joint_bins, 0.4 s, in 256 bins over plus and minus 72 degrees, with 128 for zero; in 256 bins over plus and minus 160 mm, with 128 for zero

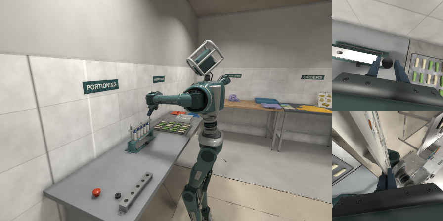R joints 56 121 -85 119 -50 92 -92, 108 -409 252, -40 61 -68, -87 -1 50, 2. L joints 86 1 -92 76 60 -81 -101, 547 -70 235, 45 1 -89, 1 -100 -1, 37. Torso joints 486. Base. Camera -157 1169 638, 38 -89 -25, -92 -40 1

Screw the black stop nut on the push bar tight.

128 128 128 128 128 128 128 1 126 119 138 98 152 119 102 86 128 128 128 128
